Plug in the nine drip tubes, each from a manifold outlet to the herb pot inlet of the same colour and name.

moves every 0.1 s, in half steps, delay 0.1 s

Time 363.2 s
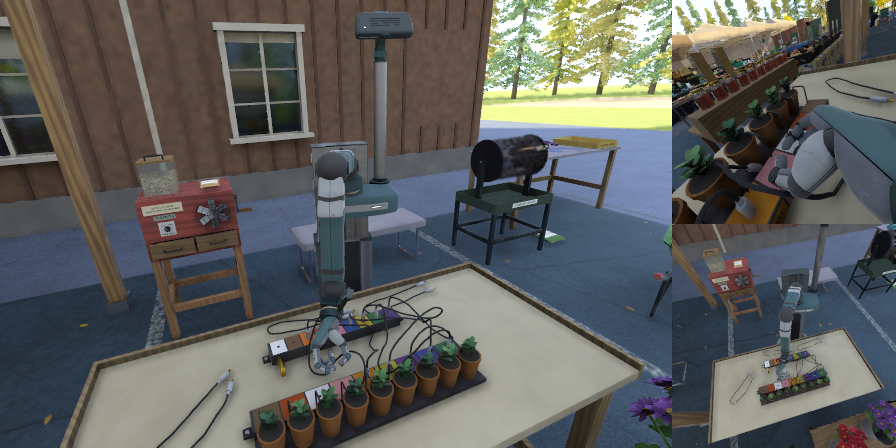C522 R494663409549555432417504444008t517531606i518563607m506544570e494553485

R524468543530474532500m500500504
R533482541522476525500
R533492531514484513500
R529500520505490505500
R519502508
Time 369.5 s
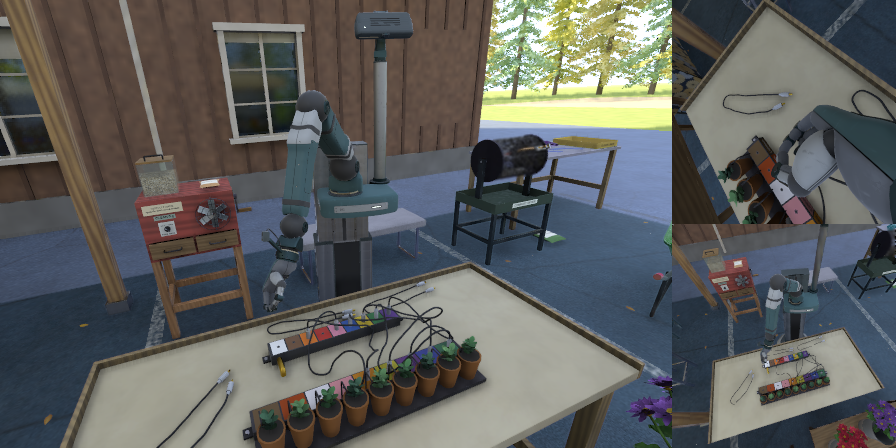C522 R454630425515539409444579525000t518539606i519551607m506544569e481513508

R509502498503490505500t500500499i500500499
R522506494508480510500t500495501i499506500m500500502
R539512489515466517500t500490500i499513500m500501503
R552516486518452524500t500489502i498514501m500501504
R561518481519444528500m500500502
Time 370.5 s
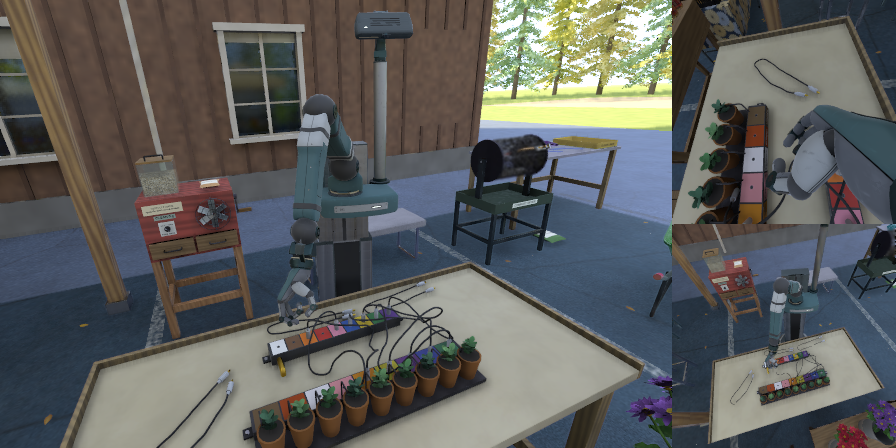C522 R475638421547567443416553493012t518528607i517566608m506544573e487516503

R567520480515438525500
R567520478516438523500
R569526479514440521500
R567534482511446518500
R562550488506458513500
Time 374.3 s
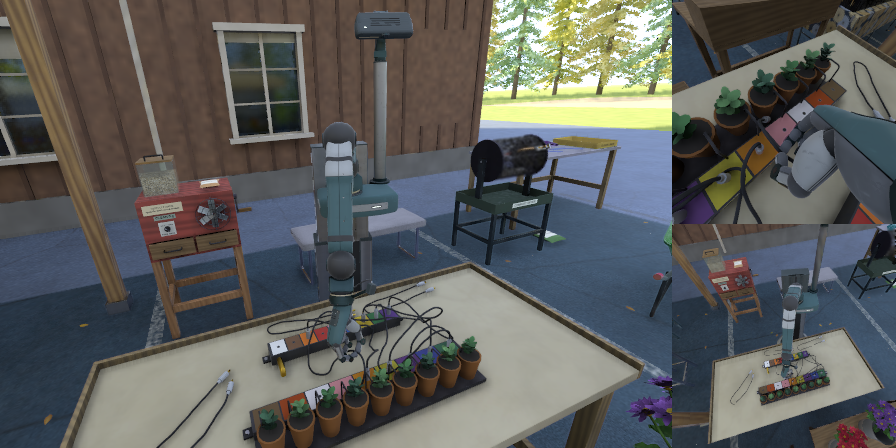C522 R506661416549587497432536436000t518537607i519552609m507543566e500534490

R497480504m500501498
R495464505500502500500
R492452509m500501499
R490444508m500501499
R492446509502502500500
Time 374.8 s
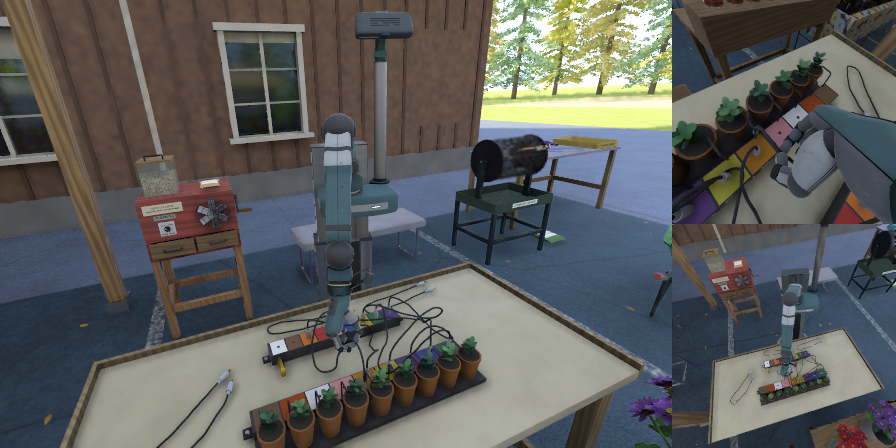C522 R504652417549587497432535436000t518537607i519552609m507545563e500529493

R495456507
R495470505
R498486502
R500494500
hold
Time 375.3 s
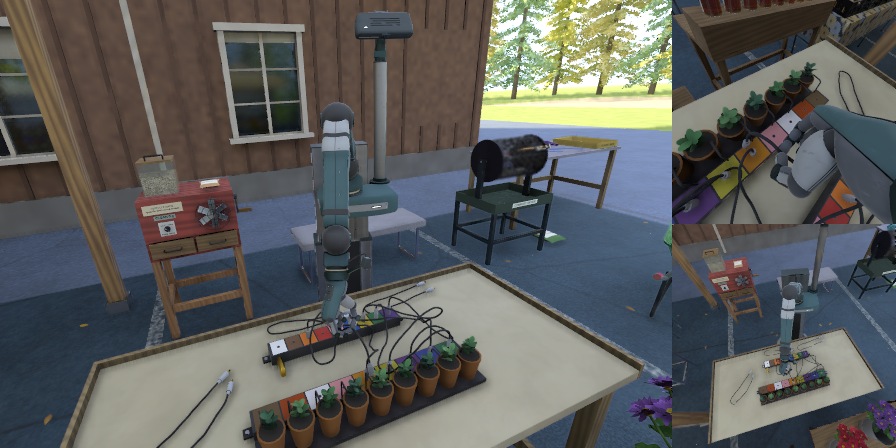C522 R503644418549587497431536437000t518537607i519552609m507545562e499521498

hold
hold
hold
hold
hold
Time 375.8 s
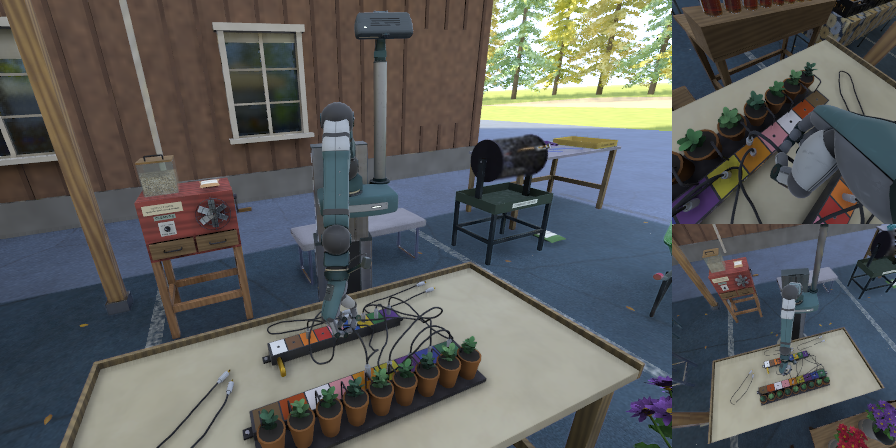C522 R503644418549587497431536437000t518537607i519552609m507545562e499521498

hold
hold
hold
R496500501
R491500502500502500500
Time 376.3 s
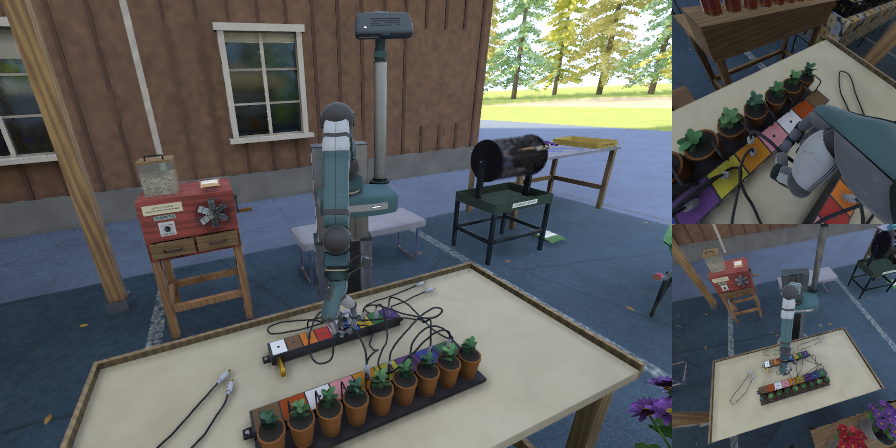C522 R503644418549587497431536437000t518537607i519552609m507545562e499521498

R485500503500504500500
R479500502500504500500
R473502501500504500500
R467504502500506500500
R465504501500508500500
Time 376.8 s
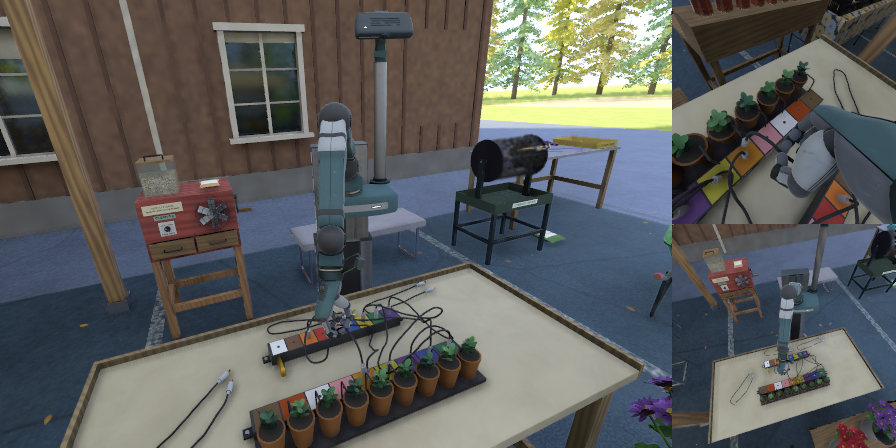C522 R498644419548587495429536439000t518537607i519552609m507545562e497521498

R465504499500508500500
R467504500
R474504499500504500500
R482502499
R488500500500502500500
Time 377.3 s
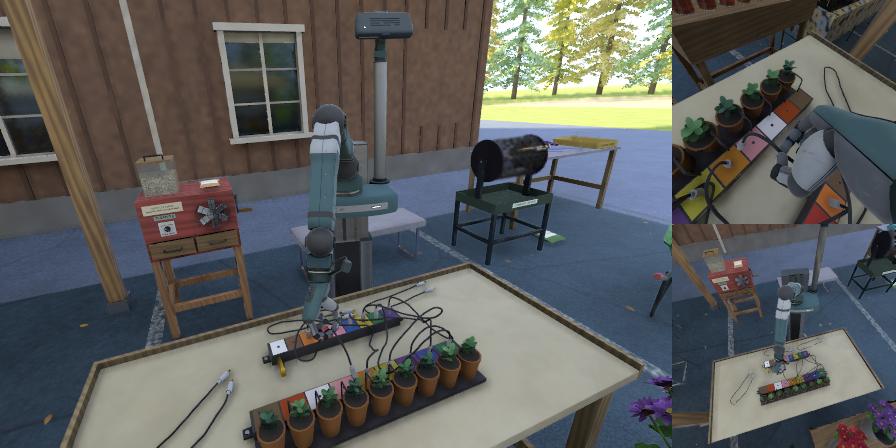C522 R491646419548587493426536443000t518537607i519552609m507545562e494522498

hold
hold
hold
hold
hold
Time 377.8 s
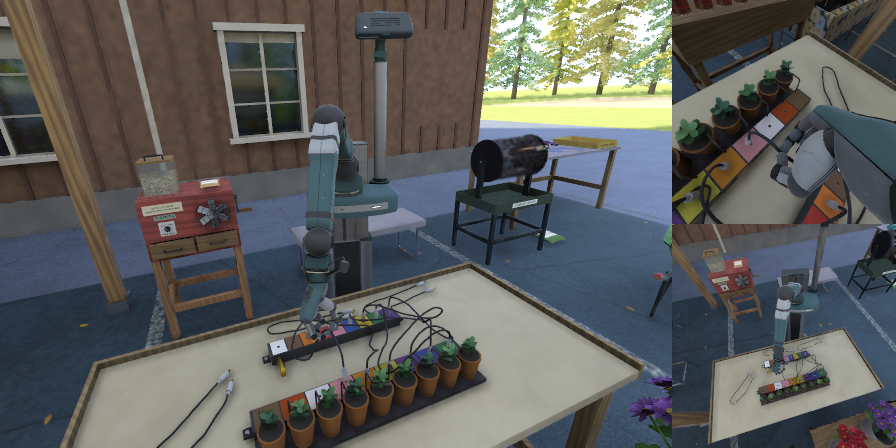C522 R490646419548587493426536444000t518537607i519552609m507545562e493522497

hold
hold
hold
hold
R498500500
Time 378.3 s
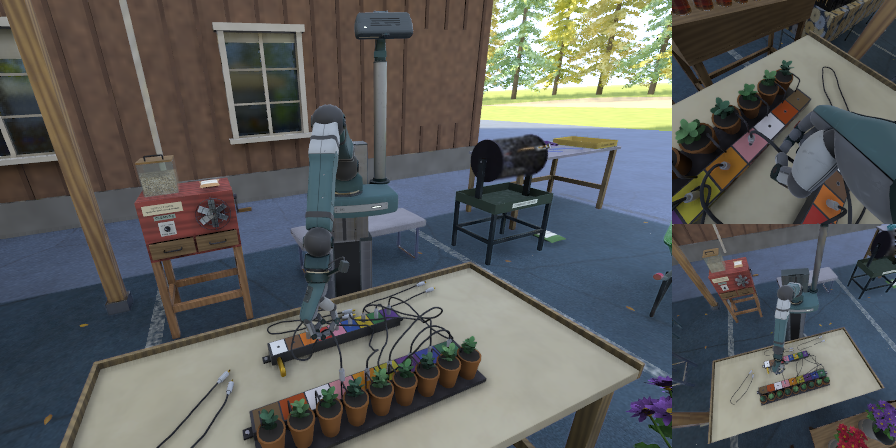C522 R490646419548587493426536444000t518537607i519552609m507545562e493522498

hold
hold
hold
hold
hold
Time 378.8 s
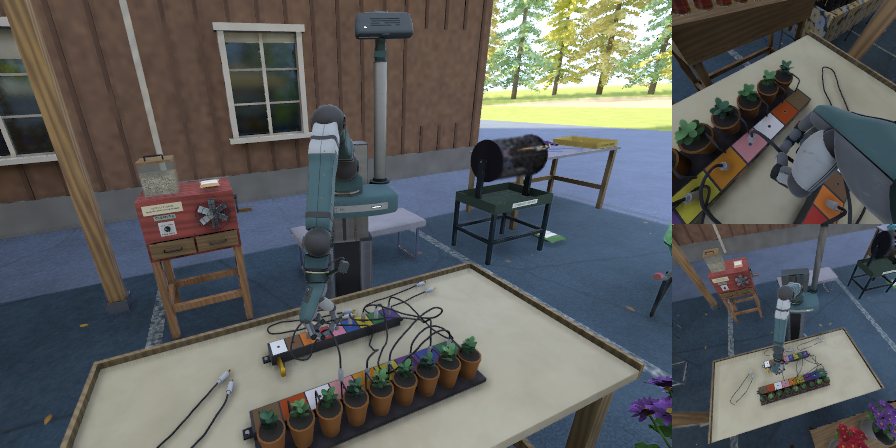C522 R489646419548587493426536444000t518537607i519552609m507545562e493523497

R502500500
R502502500
R504504503
R504506503
R504508503
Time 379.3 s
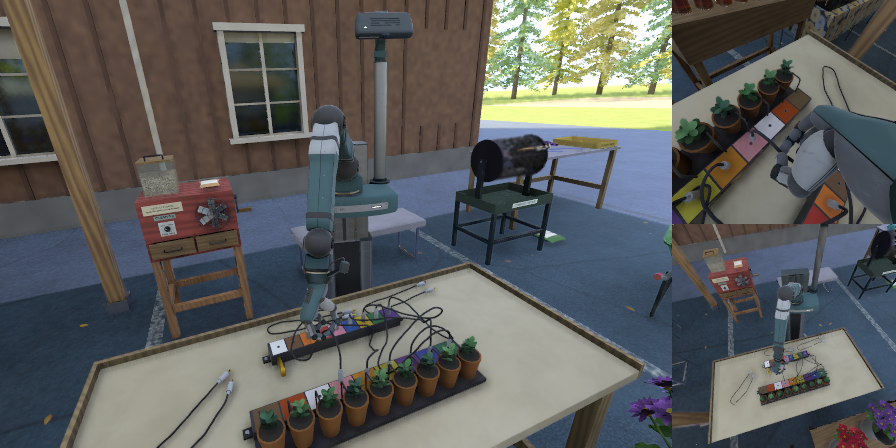C522 R490646419548587493426536444000t518537607i519552609m507545562e493523497

R504510501
R504512501
R502510500
R502510502
R500508502
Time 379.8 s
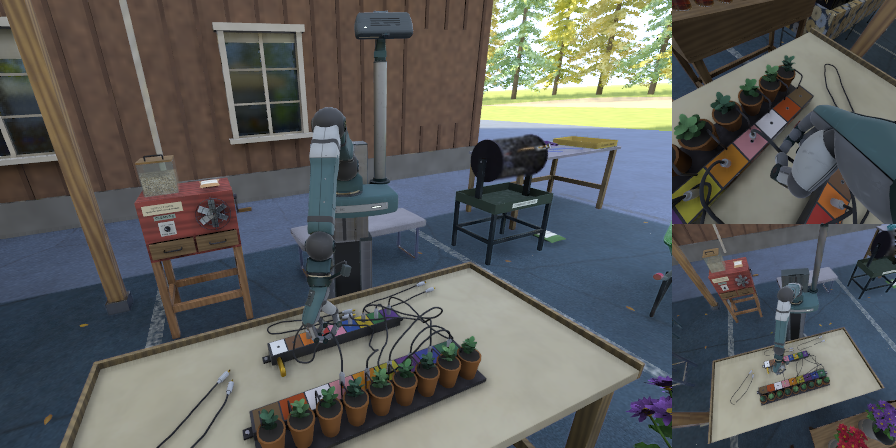C522 R491649419548587493426536444000t518537607i519552609m507545562e493524496

R500508500
R500506500
R500506500
hold
hold
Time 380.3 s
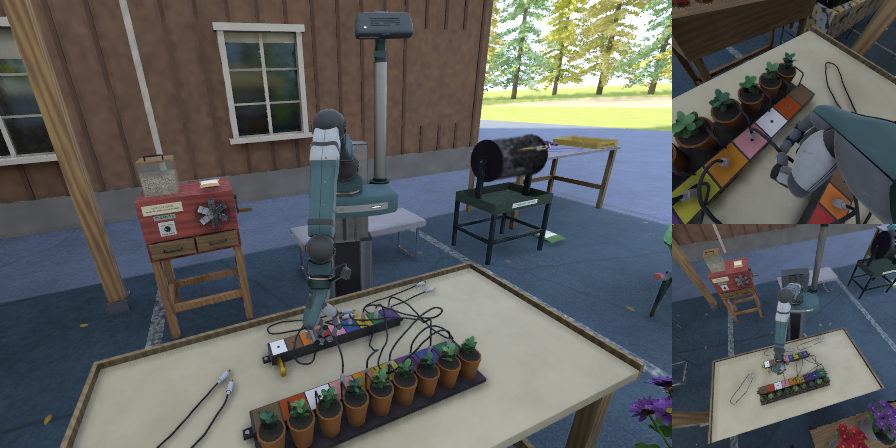C522 R491651419548587493426536444000t518537607i519552609m507545562e493525496

hold
hold
R500496502
R500494502
R500492502
R502490502
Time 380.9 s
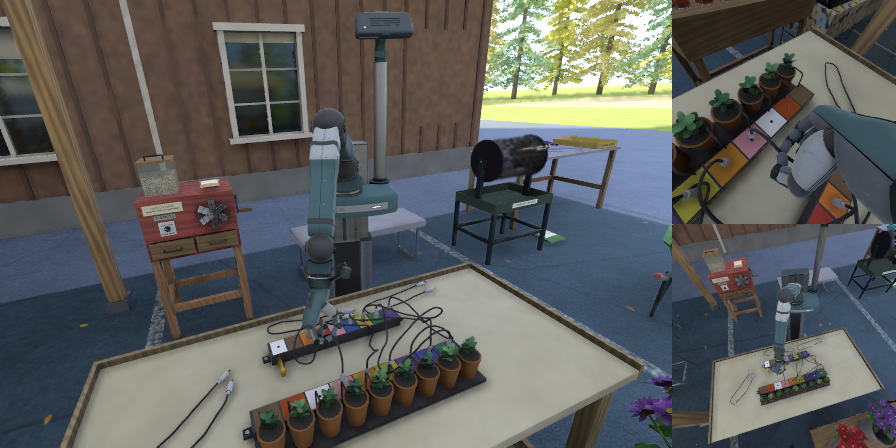C522 R491650420548587493426536444000t518537607i519552609m507545562e493525496

R502490502
R502492502
R500494502
hold
hold
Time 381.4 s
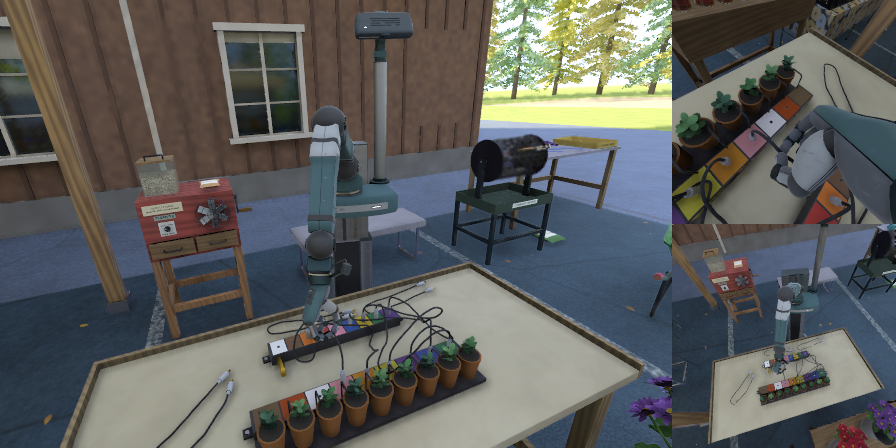C522 R491648420548587493426536444000t518537607i519552609m507545562e493523497

hold
R502500500500498500500
hold
R502500500
hold
R502502500
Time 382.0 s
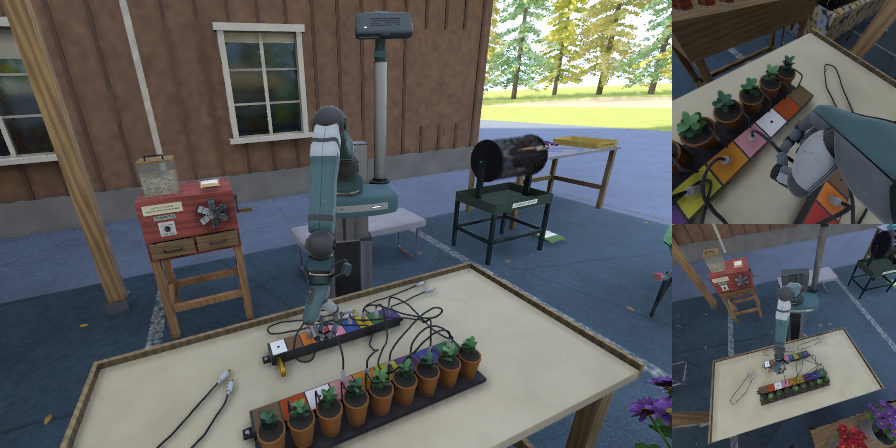C522 R491648420548587493426536443000t518537607i519552609m507545562e493523497

R500504500
R500504500
R500504500
R500504500
R500506500
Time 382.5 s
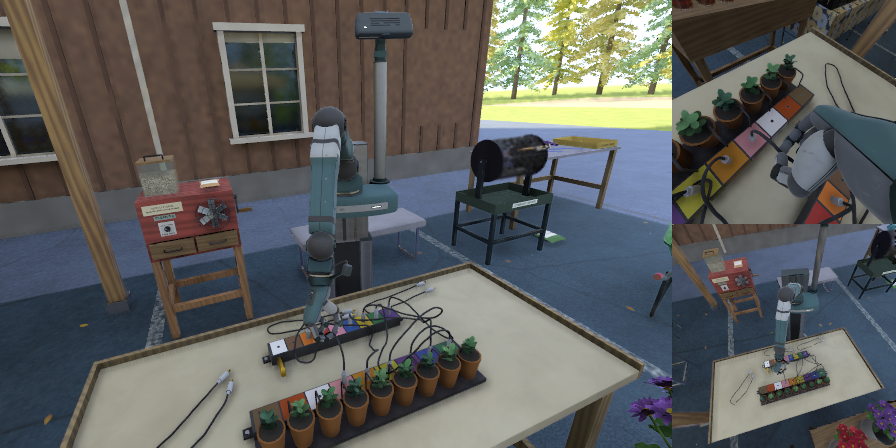C522 R491649420548587493426536443000t518537607i519552609m507545562e493524497

R500506498
R500504498
R500504498
R500504498
hold
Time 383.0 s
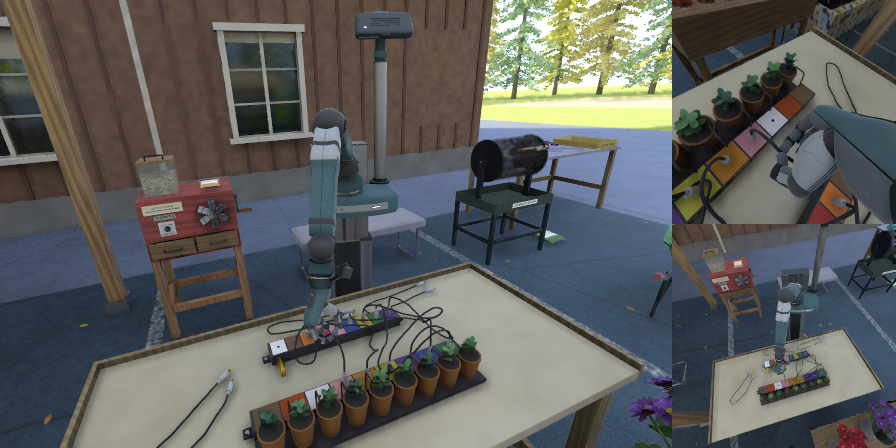C522 R491650420548587493426536443000t518537607i519552609m507545562e493525496

hold
hold
R498502500
R498504498
R496506497
R497506495
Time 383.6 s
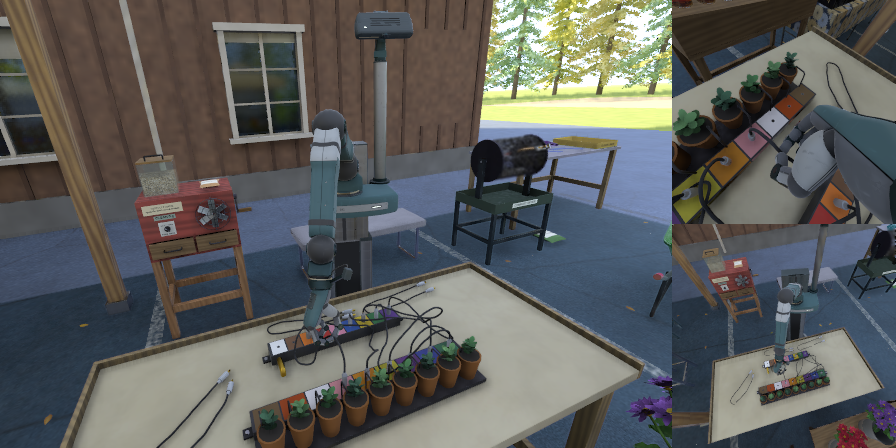C522 R491651419548587493426536443000t518537607i519552609m507545562e493526495

R497508495498502500500
R496508497494502501500
R498510502488502500500
R501514506484504501500
R502518511480506500500
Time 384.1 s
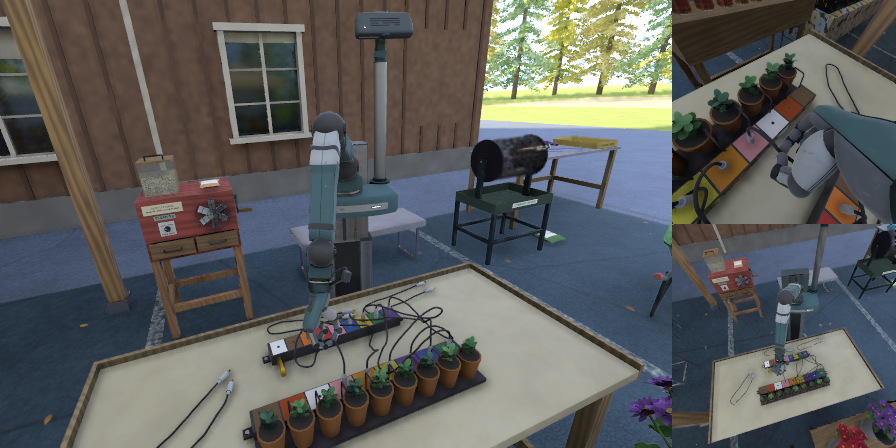C522 R491654419548587487425533442000t518537607i519552609m507545562e493527495

R502518513476506499500
R504518513474506499500
R504520513474508499500
R504520513474508497500
R502520511476508497500
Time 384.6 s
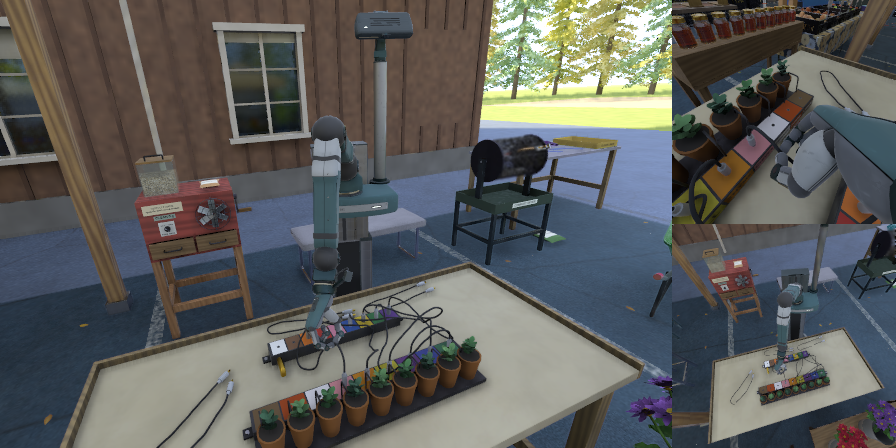C522 R491658421547581466422520441000t518537607i519552609m507545562e493530493

R500516508482506497500
R501510504488504498500
hold
hold
hold
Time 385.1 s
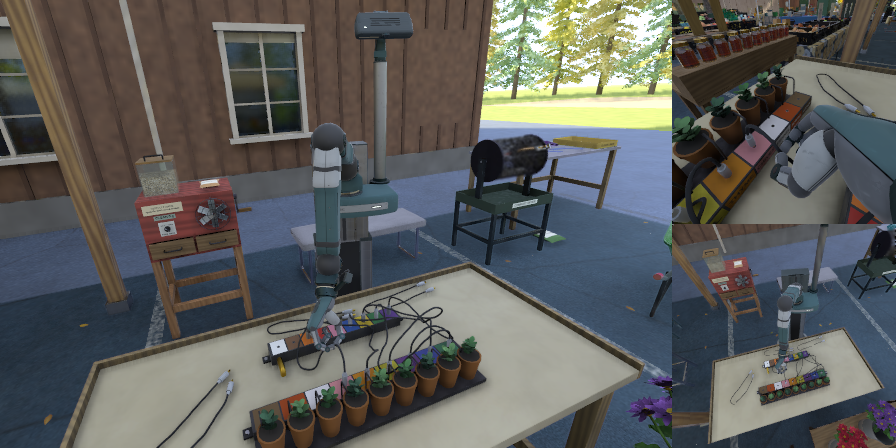C522 R492661422547576455420515442000t518537607i519552609m507545562e493535491

R498496498506498501500
R499492496512496502500
R498482491520494504500
R498474491528492503500
R498468491532492502500
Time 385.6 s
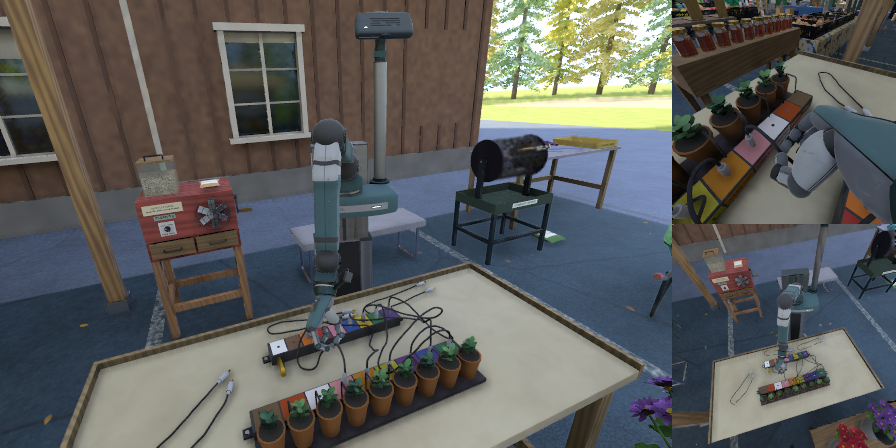C522 R491658421547581465422520441000t518537607i519552609m507545562e493532492

R497468493532492502500
R497468495530492502500
R498470498526494501500
R498478500518496500500
R498486502510498500500
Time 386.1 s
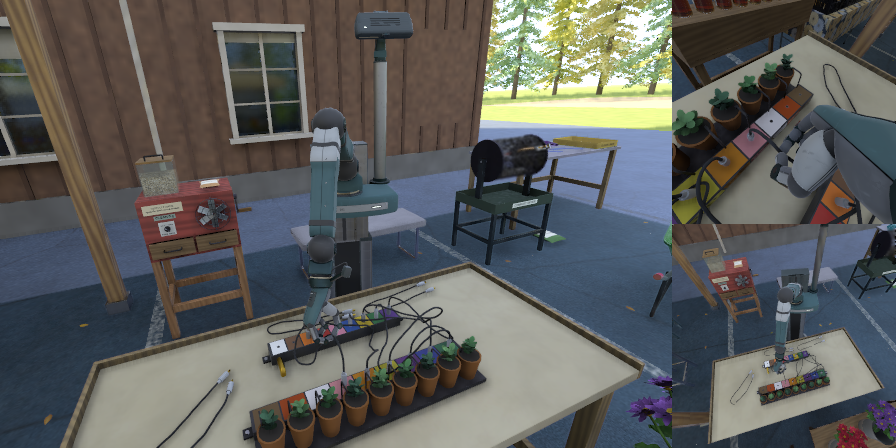C522 R491651421548587489425534443000t518537607i519552609m507545562e493525496

R500490502
R500494502
hold
R500502500
R500504498
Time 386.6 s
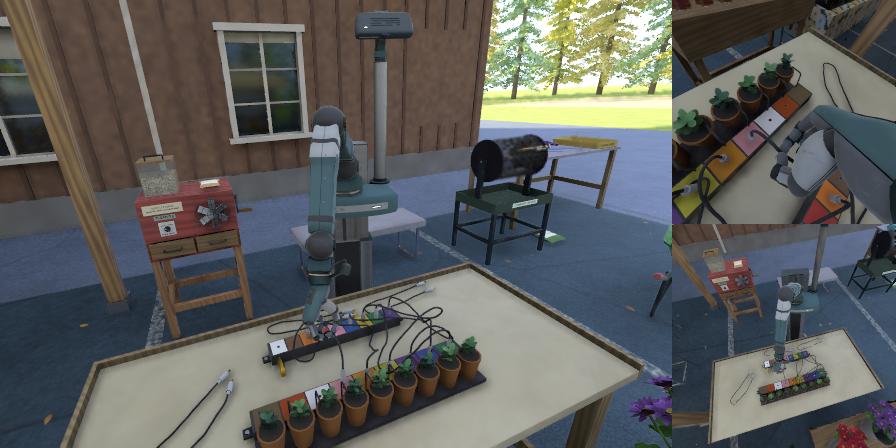C522 R491649421548587492426536443000t518537607i519552609m507545562e493523497

R500506498
R500506498
R499506496
R499506494
R499506496
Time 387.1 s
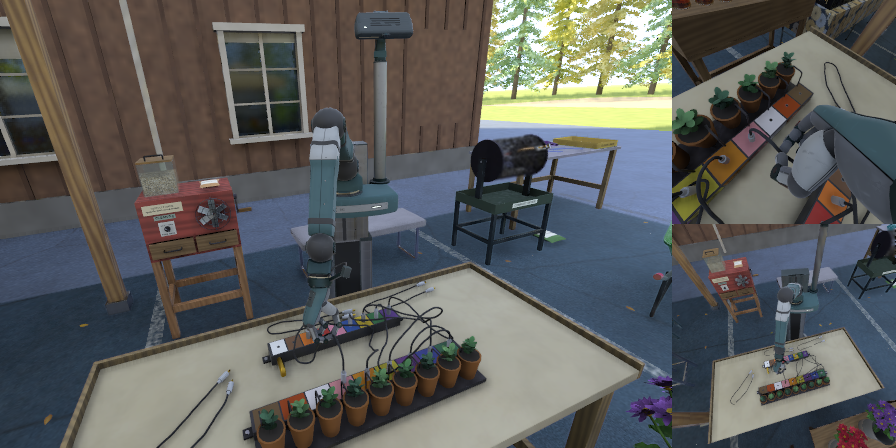C522 R491651421548587492426536443000t518537607i519552609m507545562e493525496

R501504496
hold
hold
hold
hold
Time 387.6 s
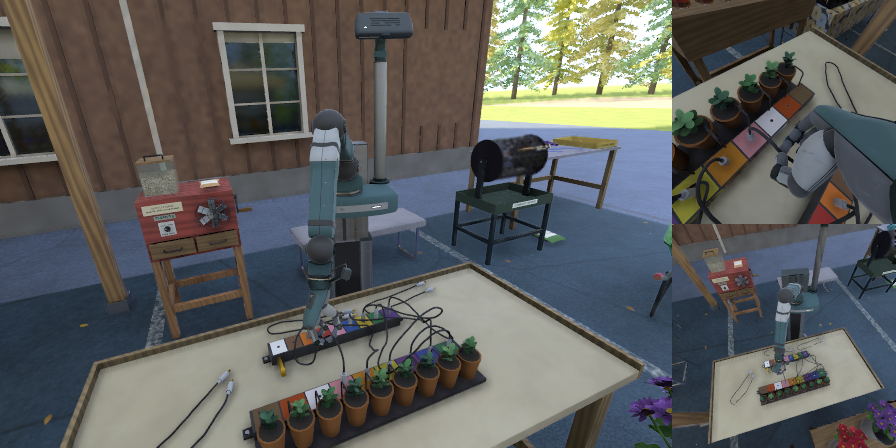C522 R491651420548587492426536443000t518537607i519552609m507545562e493526495

R504504501498502500500
R509506504492504498500
R517512505484510497500
R523518509479514494500
R527522507477514491500
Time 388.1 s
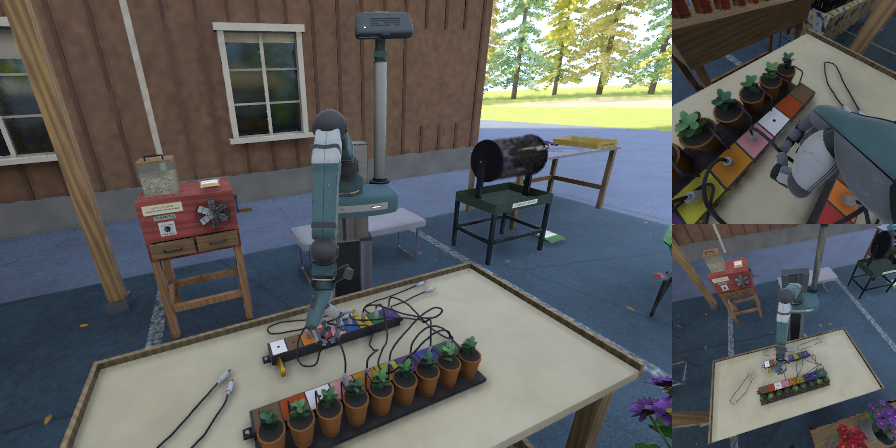C522 R493653420549585483424533444000t518537607i519552609m507545562e494526495

R531520506476514489500
R532520504476514489500
R532518504478512488500
R532518502480510488500
R531516500480510488500
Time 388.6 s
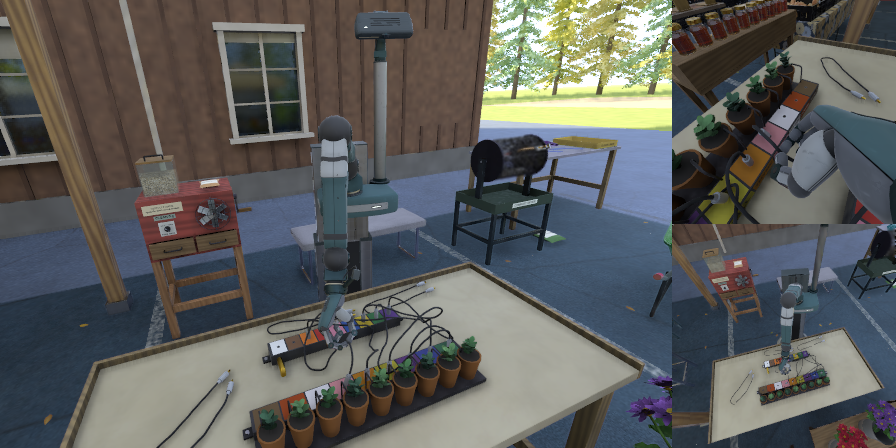C522 R501658421554575461420529447000t518537607i519552609m507545562e497530493

R522514500483508491500
R514510501489504494500
hold
hold
R502500500
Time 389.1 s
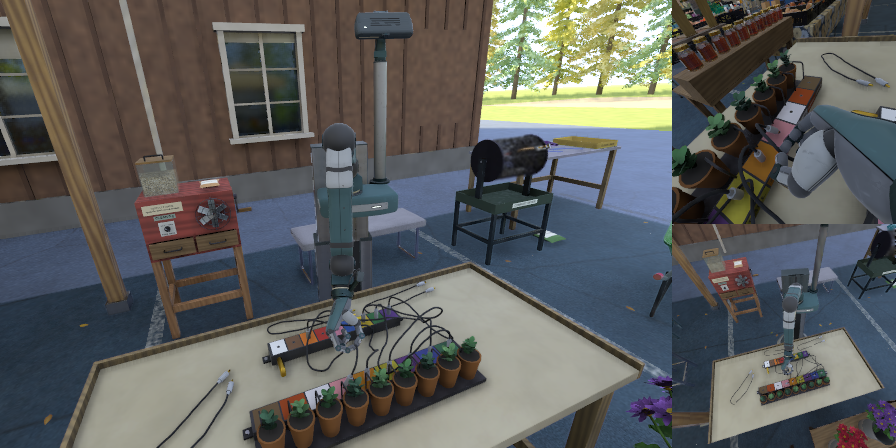C522 R505660420556567451420529448000t518537607i519552609m507545562e500535490

hold
R500500500
R494496499504500501500
R488492500507498503500
R480488500513494509500
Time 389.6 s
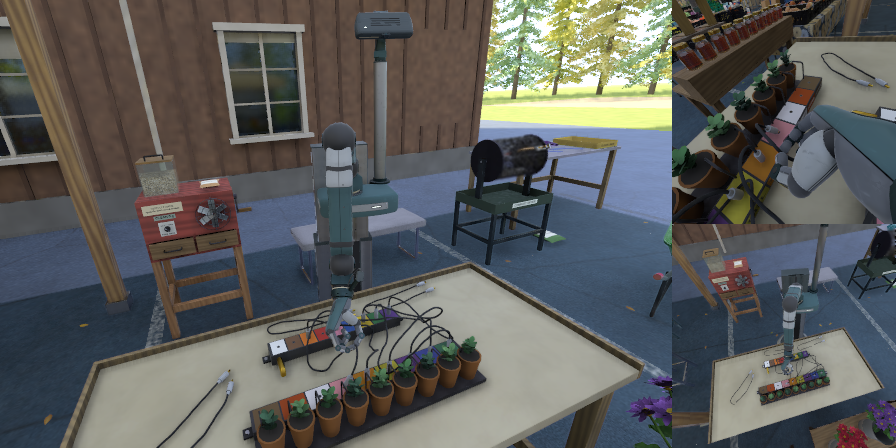C522 R505660420556568452420529448000t518537607i519552609m507545562e500535490

R474484499518490512500
R469482500520490512500
R467482500520490512500
R467486500516490511500
R470490498511492508500
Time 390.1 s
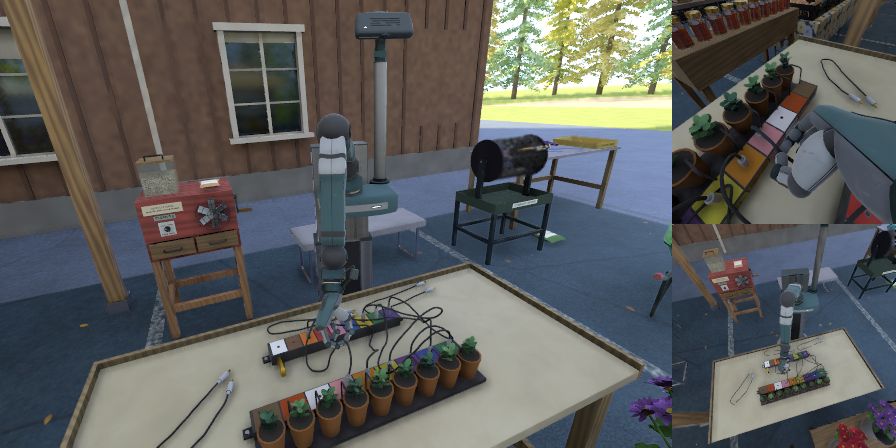C522 R498656421552580468421529446000t518537607i519552609m507545562e497529493

R472496497505494507500
R476500497501494506500
R480506500495496505500
R483510503489500504500
R489516504483502503500
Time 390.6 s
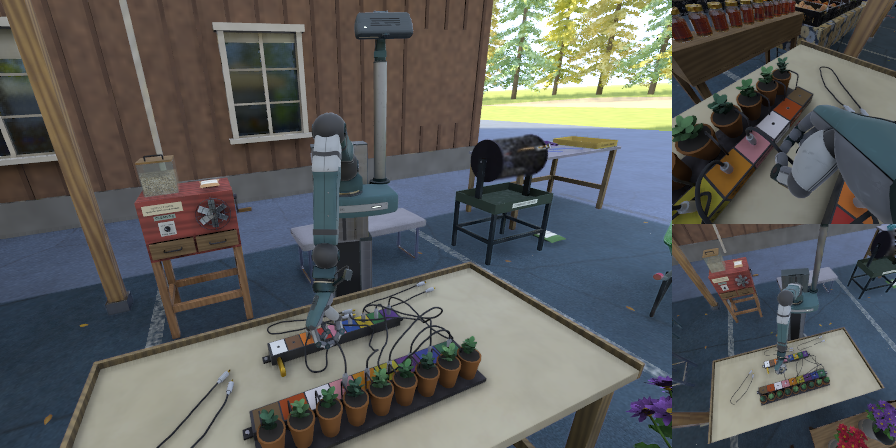C522 R491656421548583471422525443000t518537607i519552609m507545562e493528494

R495520505480504500500
R499516504482504499500
R499512504486504499500
R500506502
hold
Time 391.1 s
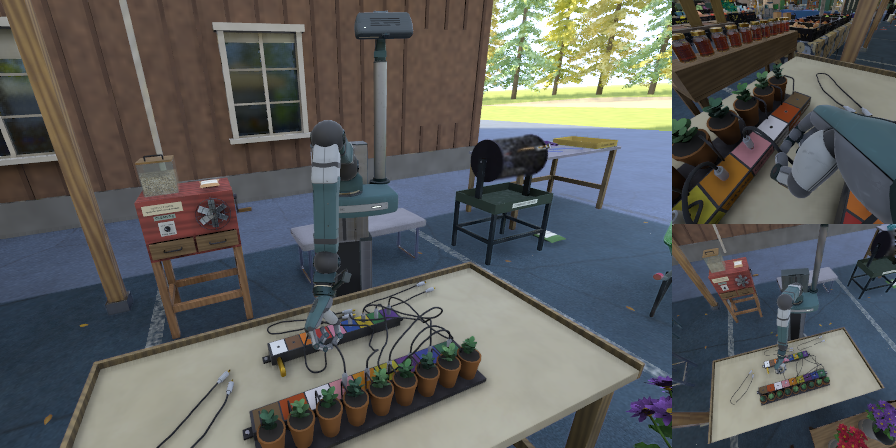C522 R490660421547578458420517442000t518537607i519552609m507545562e492533492

R500500500
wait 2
R500496500504500501500
R500490498508498500500
R500480498515498499500
R498474498518498500500
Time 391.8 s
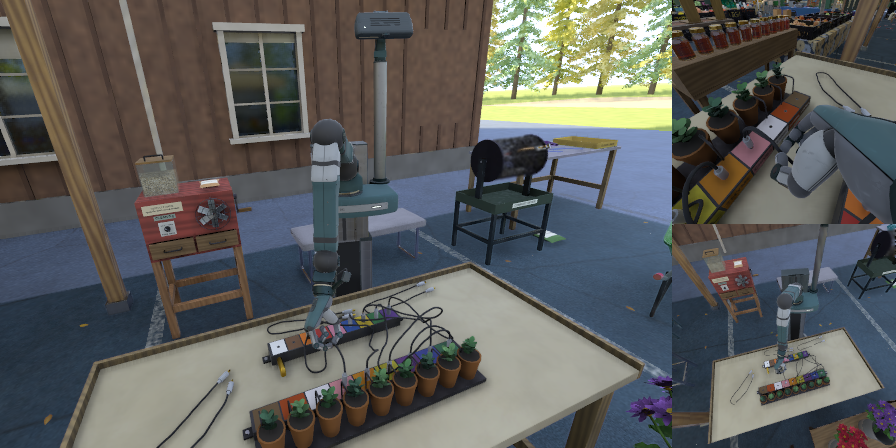C522 R490659421547579461421519442000t518537607i519552609m507545562e492532492

R496464497523498498500
R494458497525500497500
R492450498525504495500
R487448502524508492500
R479452504518514491500
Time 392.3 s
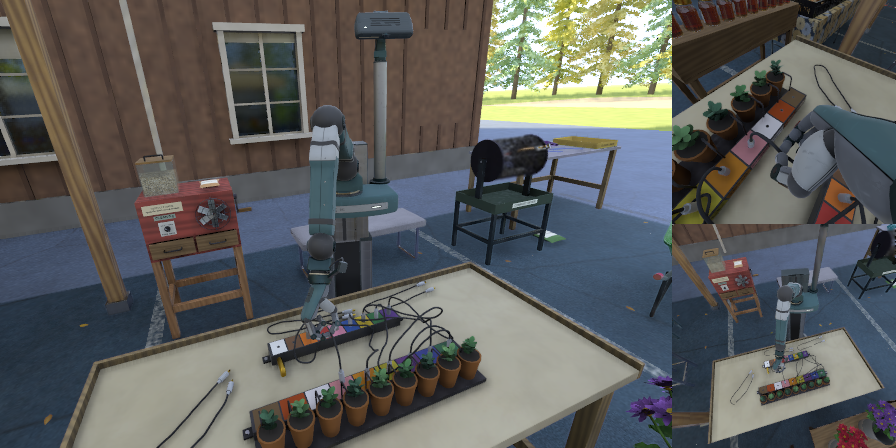C522 R489648421549584478421533448000t518537607i519552609m507545562e492523497

R470460506512522490500
R462468507507532487500
R457476510503538484500
R451486513501544484500
R446496516499548484500
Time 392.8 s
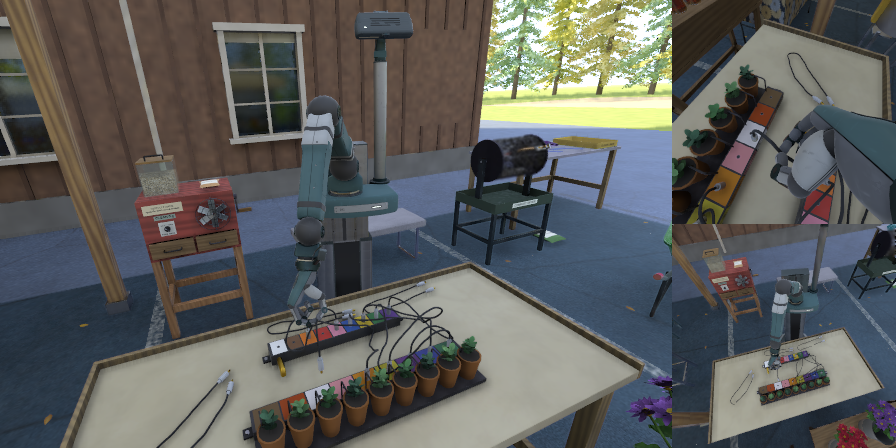C522 R480639423553580471415546473000t518537607i519552609m507545562e490516503

R442500515497550483500
R442500515495550483500
R440500515495550483500
R442500515495550483500
R442502517495550483500
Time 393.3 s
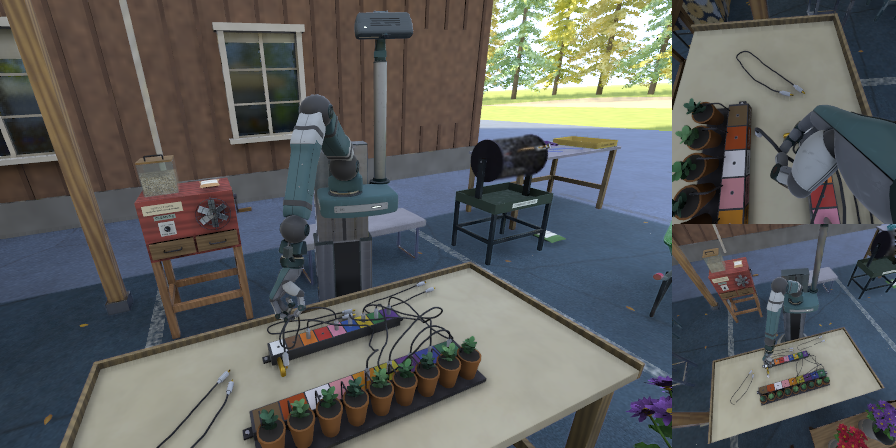C522 R466639426545571446419559509000t518537607i519552609m507545562e484515505

R439504521495550483500
R438506525495552483500
R438508525495552485500
R436510526495550485500
R435512530495550485500
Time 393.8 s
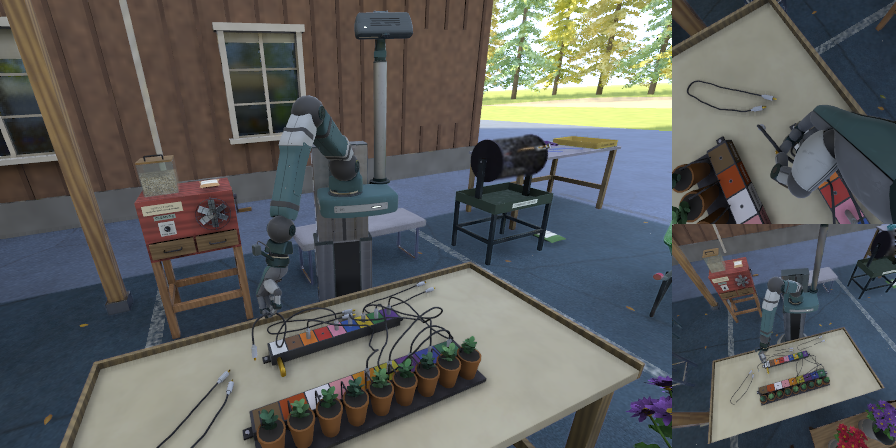C522 R450640431525562426441570539000t518537607i519552609m507545562e478516507

R437514531495550485500
R441518529494546487500
R448520525494538489500
R458524518496532491500
R469530514497524493500
